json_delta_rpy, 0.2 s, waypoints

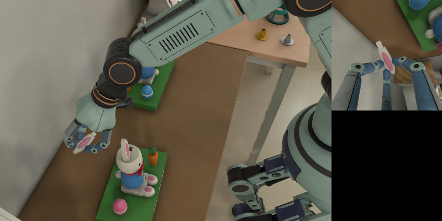R 617 73 139, 49 15 -86, -13 99 10, 20, tips 0 -15 144, 21 11 147, -13 8 144. Base. Camera 434 507 807, -3 -61 -79, -100 5 0

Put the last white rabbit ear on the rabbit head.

{"arm": {"position": {"x": -21.8, "y": -39.0, "z": 60.0}, "rotation": {"roll": 11.2, "pitch": -22.1, "yaw": -20.5}, "grip": 0.04, "thumb": {"thumb_x": 1.0, "thumb_y": 4.0, "thumb_z": -2.0}, "index": {"index_x": -15.9, "index_y": -9.7, "index_z": -8.1}, "middle": {"middle_x": 7.0, "middle_y": 3.0, "middle_z": -2.0}}, "base": {"forward": -0.7, "left": -0.2, "turn_left": 0.0}}
